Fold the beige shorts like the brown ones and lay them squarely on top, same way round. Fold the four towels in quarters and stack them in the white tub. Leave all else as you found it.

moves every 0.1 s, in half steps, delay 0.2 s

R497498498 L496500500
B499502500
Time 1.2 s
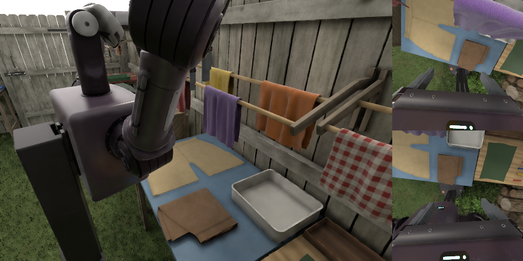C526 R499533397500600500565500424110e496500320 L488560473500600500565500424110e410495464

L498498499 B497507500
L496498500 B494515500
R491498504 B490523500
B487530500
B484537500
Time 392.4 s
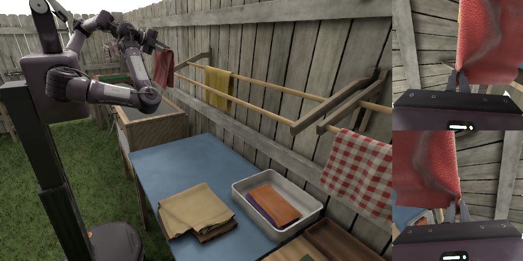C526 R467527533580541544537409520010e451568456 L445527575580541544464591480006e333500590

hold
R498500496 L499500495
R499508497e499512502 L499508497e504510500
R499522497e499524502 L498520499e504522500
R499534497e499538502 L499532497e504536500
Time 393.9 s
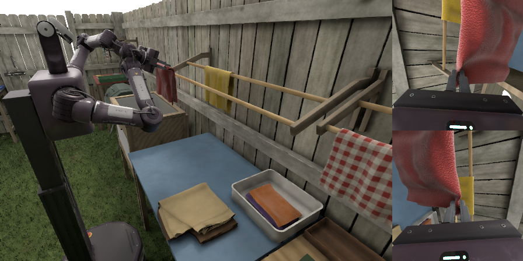C526 R467551533580541544536409519010e451591455 L444550574580541544464591481006e333523591

R498536496e499542502 L498536496e503540499
R498528496e499538506 L498528496e502538497
R498514496e498524508 L498514496e504524498
hold
hold
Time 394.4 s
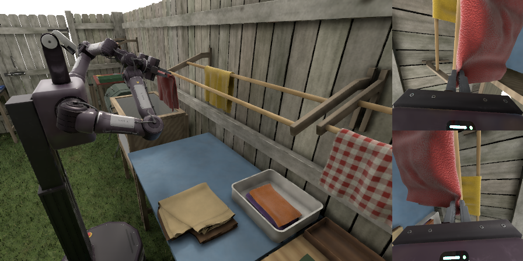C526 R467559533580541544536409519010e451600456 L444559574580541544464591481006e333532590

hold
hold
hold
L499498497
R505508487 L506508490
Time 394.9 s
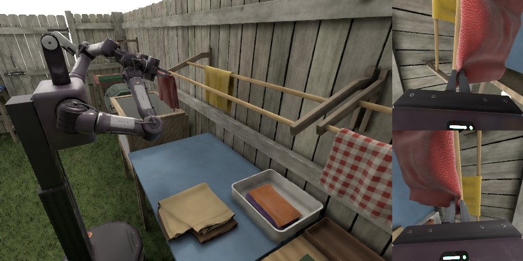C526 R466559533580541544536409519010e451600455 L444559574580541544464591481006e333532590

R516524472499502502500 L518524473499502502500
R526538460500506504500 L526538460498504503500
R529542455499506506500 L530542457500506504500
R526544457497504505500 L531542460500506504500
R523544460498504503500 L529542463498504503500
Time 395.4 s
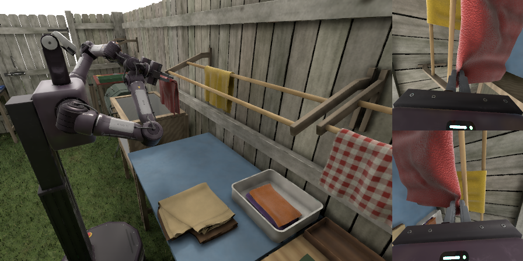C526 R472566526580543541539410519010e451606448 L450566568580543541461590481006e340531588

R522544462498506503500 L526544464498504503500e544498484
R520546463498506503500e492528455 L526546464498506503500e542500483
R520546463498504503500e489528456 L528546465498506503500
R520548463497504505500 L528548465498506503500
R520548463497506505500 L529548466498506503500
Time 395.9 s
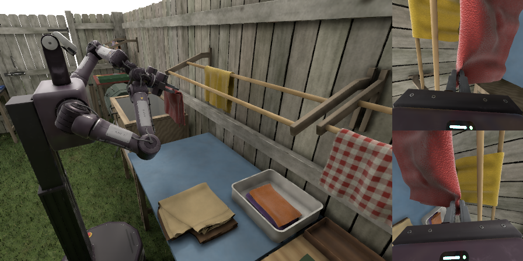C526 R478579516580547537543412519010e449615436 L458579558580547537457588481006e352530584

R517550464498506503500 L528550468498504503500
R514552464498506503500 L527552467499506506500
R515552463499510506500 L529554466499510506500
R515556463498512508500 L529556466499512506500e537520492
R513560463498512508500 L528558468499512506500e537520489
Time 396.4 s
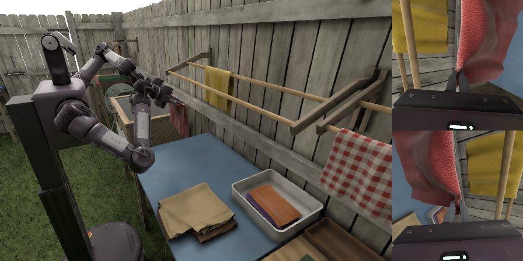C526 R484593506580552531548414518010e444622424 L467593549580552531452586482006e364535581

R513562463498512508500 L529560466498514508500
R513564463498512508500 L529564466498514508500
R511564465498512508500 L532564470498512508500
R509564466499512506500e484504465 L532564470498512508500
R509562466499514506500e485502470 L529562471499514506500e533530487
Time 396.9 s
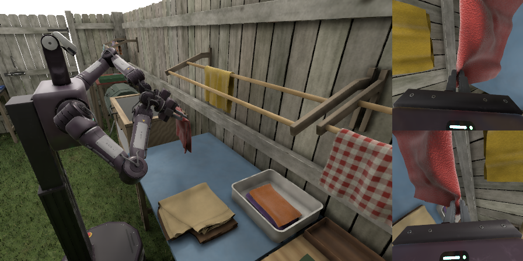C526 R488611496579558521556419514010e438626412 L476611541579558521444582486006e375542578

R509560468498514508500e483506478 L527558474499514506500e530528488
R506556474498512508500e483508485 L527554479498512508500e529532490
R504552477498512508500e487508490 L526554483498512508500e528534489
R504550481499510506500e490508494 L527550486499512506500e525532489
R506546485498508503500e488512497 L526544488498510503500e524530486
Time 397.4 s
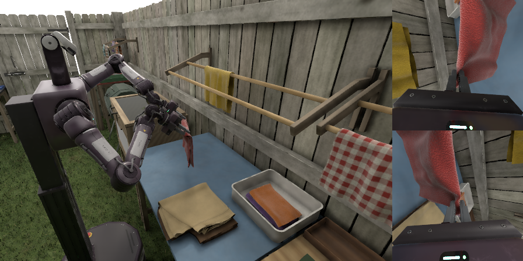C526 R491628487576564510563423508010e434626405 L485627534577563511437577492006e383550575

R510542487498508503500e486516501 L525542489498508503500
R512540488500508504500e486518508 L525542489500508504500
R511538493501508503500 L526538492501508503500
R514538497501508503500 L526538495501508503500
R517536499500506504500 L526536499500506504500
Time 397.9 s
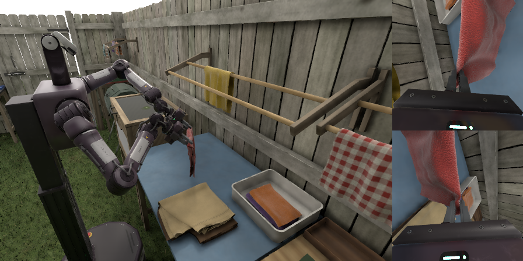C526 R495640484574567504567426503010e430629404 L493640530575566504434575497006e389557571

R517534499500506504500 L526534499500506504500
R516532500499508502500 L526532499501508503500
R517530503499508502500 L524530503501508503500
R513520505 L517520503499506502500
R504508505501502503500 L505508503
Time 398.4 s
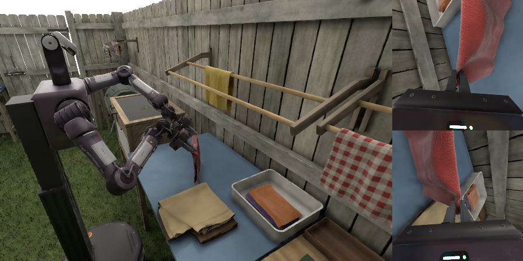C526 R501650483572569499569428499010e428634409 L502650530572569499431572501006e394565566

hold
hold
hold
hold
R496498502
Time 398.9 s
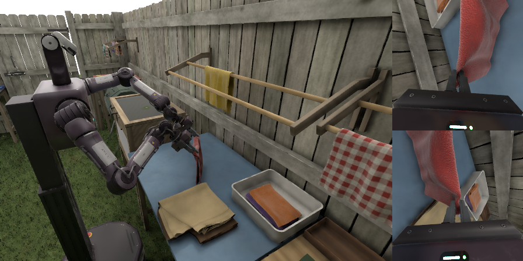C526 R502651484571570498570429498010e427635410 L503651530572569498431572502006e394567566

R495498504 L497500505
R494496506
L495498504
hold
hold
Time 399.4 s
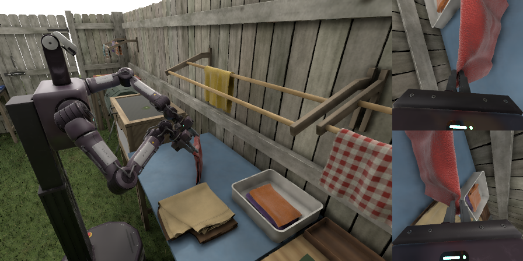C526 R501651485571570498570429498010e428634410 L503651531572569498431572502006e394567566

hold
hold
hold
hold
hold
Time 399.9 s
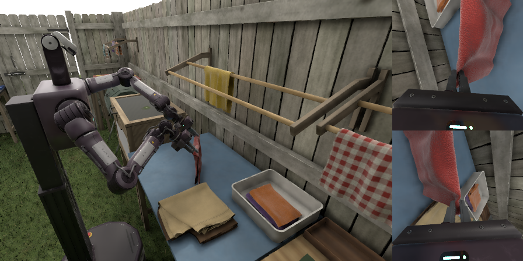C526 R501651485571570498570429498010e428634410 L503651531572569498431572502006e394567566

hold
hold
hold
hold
hold
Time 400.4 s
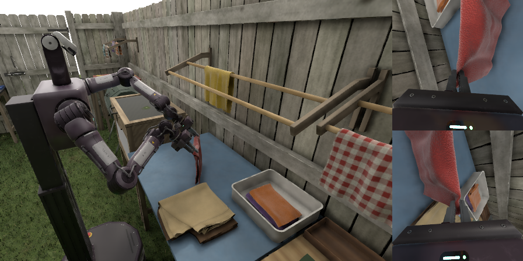C526 R501651485571570498570429498010e428634410 L503651531572569498431572502006e394567566

hold
hold
hold
hold
hold
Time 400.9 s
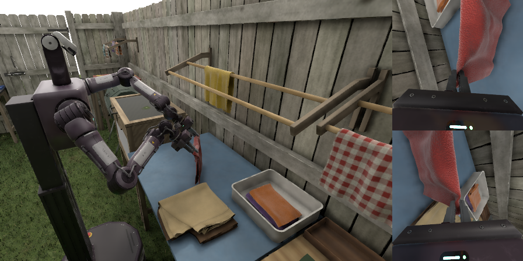C526 R501651485571570498570429498010e428634410 L503651531572569498431572502006e394567566

hold
hold
hold
hold
hold
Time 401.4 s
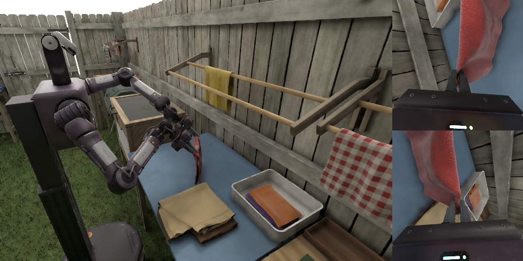C526 R501651485571570498570429498010e428634410 L503651531572569498431572502006e394567566

hold
hold
hold
hold
hold
hold
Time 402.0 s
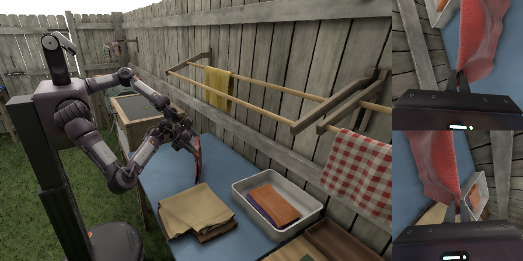C526 R501651485571570498570429498010e428634410 L503651531572569498431572502006e394567566

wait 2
R493506500 L492506502501500503500
R487514499 L488516505
R483518497499500502500 L484518504501502503500
R480516498 L481516505
R475514499501500503500 L475514506501500503500e498500503
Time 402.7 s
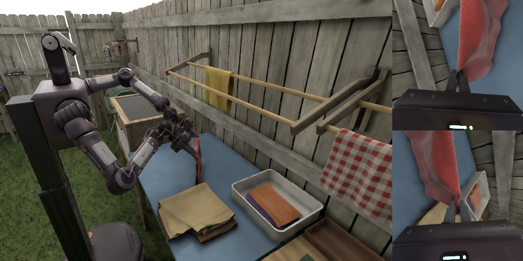C526 R500654484571571498570429498010e427635409 L501654532571570498430571502006e394568567

R472512497501500503500 L471514506500500504500
R467512497500500504500 L467510504
R463512499500500504500 L463512504500500504500
R460510502 L460512504
R458510501501500503500 L460512504500500504500
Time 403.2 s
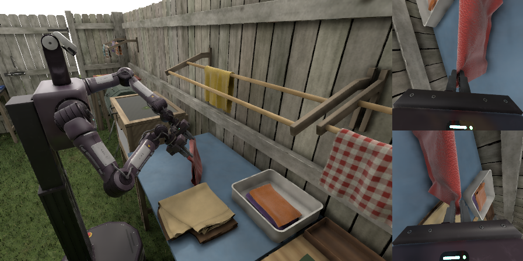C526 R492658483569573498573431498010e427633405 L494658533569572498428569502006e392567570

R459512499500500504500 L459512503
R460514502500500504500 L460514502501500503500
R461514503 L463516504500500504500
R462516501501500503500 L463518504500500504500e489516519
R464518502500500504500 L463520504501500503500e488520521
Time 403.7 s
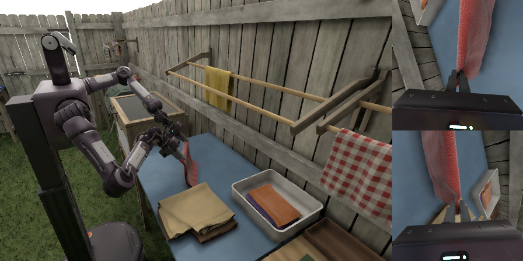C526 R482662483567575498575433498010e429629401 L484662533567575498425567502006e389567575

R464520502 L464522502501500503500
R464520502499500502500 L464522502500500504500
R465522500501500503500 L467522501
R477512500501500503500 L478512501
hold
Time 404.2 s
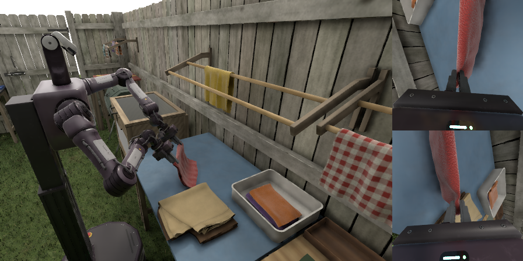C526 R473668483564576498576436498010e431626400 L475668534564576498424564502006e386570579

hold
hold
hold
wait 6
R485516502 L486516501
R473534503499500497500 L472534500e494530510
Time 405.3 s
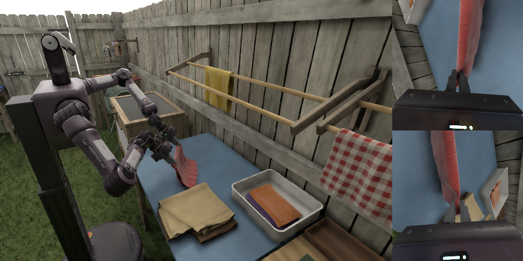C526 R472669483564577498577436498010e431626399 L474669534564577498423564502006e386570580

R467538504 L467540501501500498500e488540516
R466536506 L468538502e488540516
R465536505501500498500 L468536502e487538518
R464534502 L467536501499500497500e483540518
R467532501 L467534501e483534518
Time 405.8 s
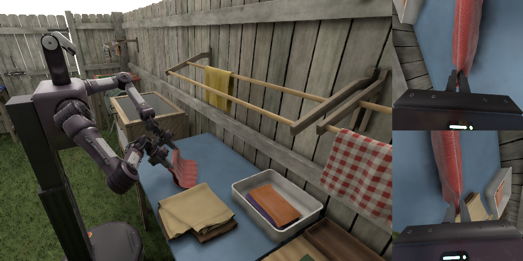C526 R466678484565576498576435498010e435622401 L467678534565576498424565502006e383579584

R465532500500500500500 L468532502e483534513
R465532500499500497500 L469530500501502498500e480536514
R467530501 L468530499e480532514
R466528503 L467530501499500497500e479534511
R462528501501500498500 L467530501499500497500e476534514
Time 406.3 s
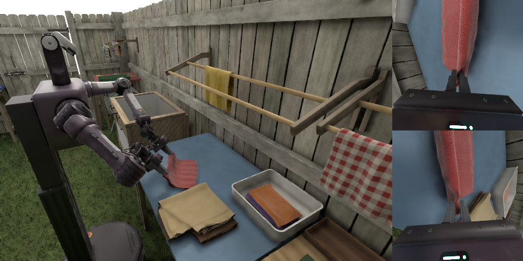C526 R458687484567574498574433498010e441619407 L459687534566575498425566502006e377589588

R463528499 L466528503500500496500e471538513
R465526500499500497500 L466526503e472534511
R465524500499500497500 L468524502499500497500e477528507
R469520500499500497500 L469520500499500497500e478528506
R470516499 L472518500499500497500e481524505
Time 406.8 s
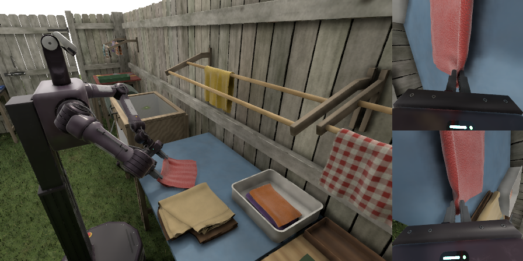C526 R449695484568573498573432498010e446617418 L450695535568573498427568502006e370598591

R473512498498500499500 L475514499e484518504
R478510498 L478512501501500498500e484516504
R479510499501500498500 L481510500e485518502
R479508499501500498500 L481508500501500498500e481516505
R484504500e501502526 L484504500499500497500e484514504
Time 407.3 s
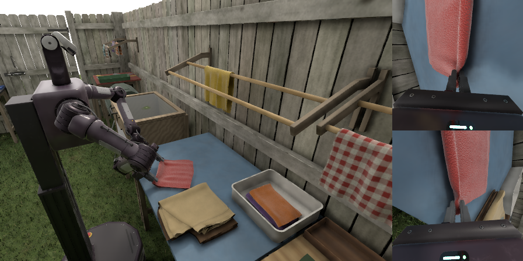C526 R442700484569572498572431498010e447618425 L444700535570572498428570502006e365603593

R489502498e500504516 L489502498
Re499502502 L494500499
hold
hold
hold
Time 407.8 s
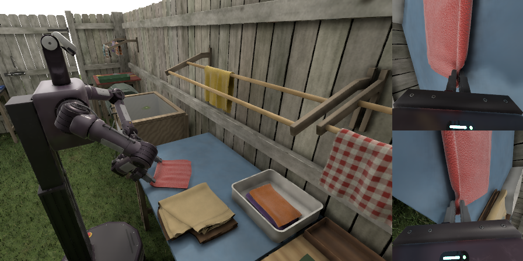C526 R440701484570571498571430498010e447618430 L441701535571571498429571501006e363605593

hold
hold
R497500498 L499500497
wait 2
L498498499
hold
R497496498501500498510 L498496499500500500512
R496492500501500498507 L497492498
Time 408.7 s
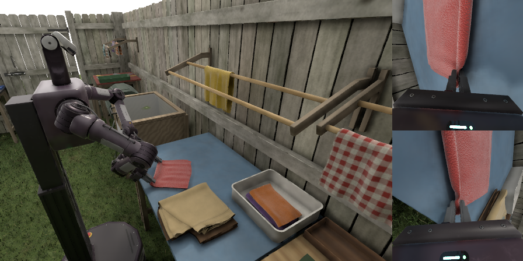C526 R440701484570571498571430498010e447618429 L441701535571571498429571501006e363605593

R495490501500500500524 L496490500500500500528
R493492500e498502487 L494492499
R493492500500500500515e500500488 L494494499501500498513
R491494499e500500493 L492494498
R491494499500500500519e500500496 L489494498
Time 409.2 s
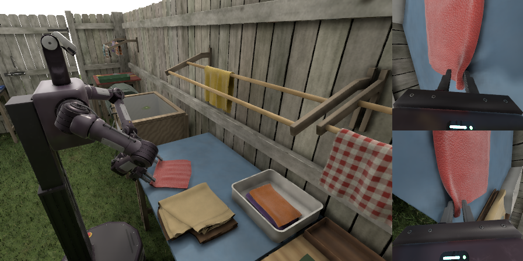C526 R439699484570571498571430498017e447617430 L441699535571571498429571501035e362604594

R489494498e500502496 L489494498e486504503
R487492499500500504503e498504485 L488492500500500504504e484504507
R487490499499498509500e491508464 L484490500500498512500
R487484499501496514500e488510449 L480484498500496516500
R487478499500494516500 L479478497501496517500
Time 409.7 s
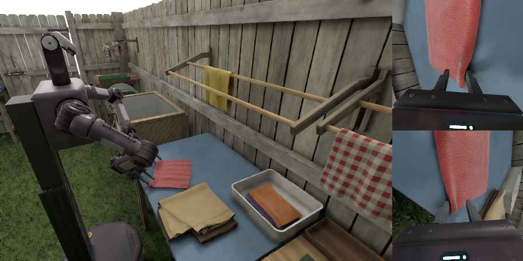C526 R436698485568573499573431498039e447617426 L438698535569572498428569501039e359604595

R488480500500496512500 L484480500502496513500
R496490500501498505500e483510462 L493488500
R499498502502500501503e484508465 L497496501499500502503
R498500499500500500500e488508474
R496496500499500502505e486510476 L497498498500500500505
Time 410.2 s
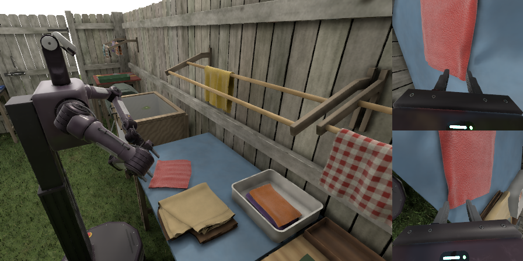C526 R434694485561579501579439500039e444619415 L435694535561579500421561499039e358602597

R491484499500498507500e477514461 L488486497500498507500
R488472500500496512500 L480472498500496512500
R492480498 L484478500501496510500
R497492498501498503500
hold
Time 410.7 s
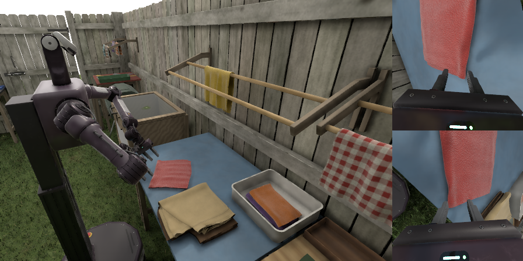C526 R433690485556583501583444502044e439622407 L432690534557582501418557498044e357602597

hold
R497500501
hold
R507496500499496502503 L500494496499496502503
R527488505498486508500 L503488490497486505500
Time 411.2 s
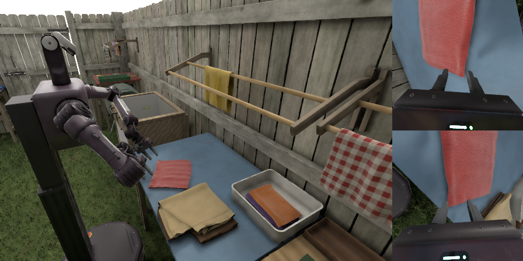C526 R433690485555583502583445502044e439622407 L432690535556583502417556498044e357602597

R541484506497480510506 L505484487497478510507
R543484502498478508500 L506484485497478510500
R542484504498478508504 L507486488497480510510
R541486506495478509500 L504486489496478511500
R543486507495478509503 L504486489496476511503
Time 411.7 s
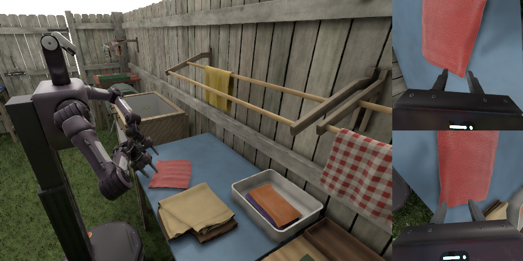C526 R442687487548587508586451517054e417634395 L434687532549587507415550483054e364606592

R544488505495476509500 L503488490497476510500
R542490504495476509503 L504488489497476510503e541504466
R538490506497476510500 L505488487496476511500e548488466
R534490509497476510503 L505490487496476511504e550478467
R532492509495476509500 L504492486496476511500e546474469
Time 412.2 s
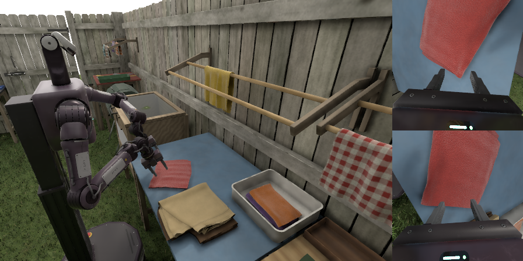C526 R454684488537592513584460537060e386649408 L435684529538591513416540463060e374608583

R531492511495478509504 L504492486496476511503e543472470
R528494512497478510500 L504492486496476511500e541468471
R527494514497476510503 L503496488496476511503e536470470
R524496514496476511500 L503496488497476510500e532474470
R521498512494476510500 L501498487497478510500e528476472
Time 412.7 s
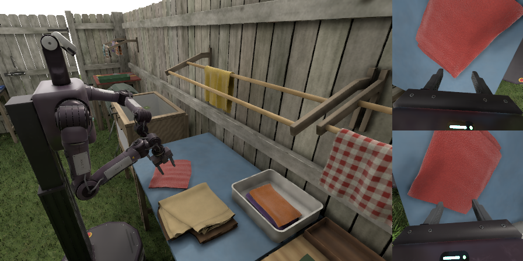C526 R463683491525596517577470557070e381654429 L437682525525596516424529443070e386600575

R520498514494476506500 L504498486493476508500e523476477
R520498514493476503505 L506498485492474505505e518478481
R519500516493476503500 L504500486493476503500e516482481
R517500515493474503500 L504502486493476503503e515482483
R516502516493474503500 L504502486492474502500e514480485
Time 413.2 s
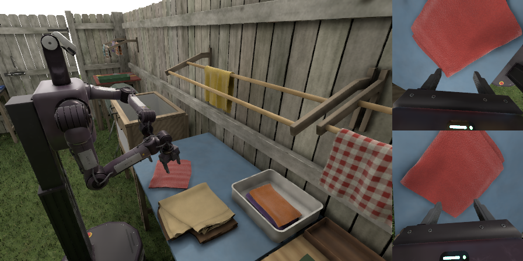C526 R469682495514598515563480575075e388653441 L439682521514598515437521425075e392594569

R515502518493474503505 L504502486492474502500e512484484
R514504520492476502500 L505504487493476503500e512482484
R512506519492476502500 L504506486492476505505e512482484
R510506518493474503500 L504506486491474504500e508490486
R508504521495474501505 L504506486492474502500e509490485
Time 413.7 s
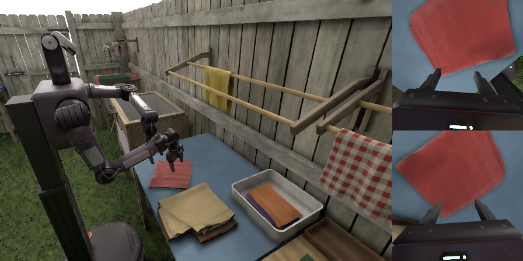C526 R474684500507599510541488590080e397652447 L441684517507599511459513410083e395589565

R507508523495474501500 L503510488493474503500
R506510522493476503500 L503510488493476503505
R505508524492476502500 L504510486492476502500
R502512524492474502505 L504512486492474502500
R500514523493474503500 L503512488492474502500
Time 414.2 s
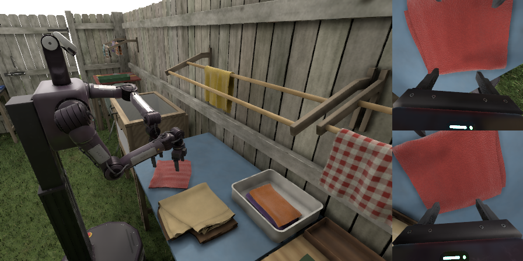C526 R477687507502600505518495598085e403649452 L442687513502600505482505402088e397590562

R498512522493478503500 L501512487493478503500
R499504513497486501500 L500506493496486502500
R498500503500496500500 L499502497497496501503
hold
hold
